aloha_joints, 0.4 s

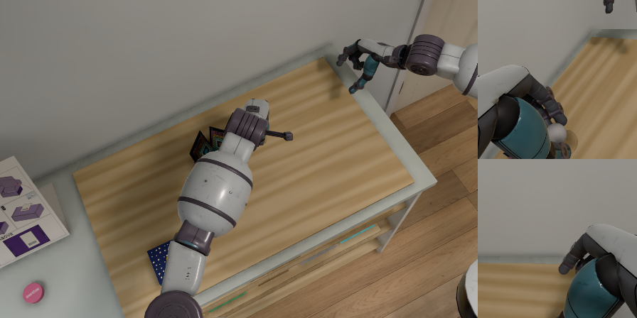R joints 133 37 -94 87 80 -43 69, 928 -15 139, 1 57 -82, 100 -1 0, 54, tips 22 7 153, 21 109 155, 9 54 93. L joints 143 59 -100 100 85 -61 26, 818 291 149, -1 0 -100, -95 31 1, 24, tips 22 -36 153, 34 -80 154, 9 -79 155. Torso joints 290. Base. Camera 169 435 1342, 44 -5 -90, -28 -96 -9
[2.504, 1.038, -1.739, 1.752, 1.478, -1.057, 0.456, 0.20, 0.022, -0.036, 0.153, 0.034, -0.080, 0.154, 0.009, -0.079, 0.155, 2.315, 0.647, -1.643, 1.522, 1.400, -0.751, 1.210, 0.46, 0.022, 0.007, 0.153, 0.021, 0.109, 0.155, 0.009, 0.054, 0.093, 0.290, 0.000, 0.000, 0.000]

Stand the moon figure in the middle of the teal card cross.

[2.450, 1.095, -1.682, 1.539, 1.755, -1.057, -0.117, 0.18, 0.022, -0.037, 0.153, 0.033, -0.079, 0.154, 0.009, -0.078, 0.154, 2.317, 0.646, -1.642, 1.521, 1.402, -0.753, 1.208, 0.46, 0.022, 0.007, 0.153, 0.022, 0.109, 0.155, 0.009, 0.054, 0.093, 0.289, 0.000, 0.000, 0.000]
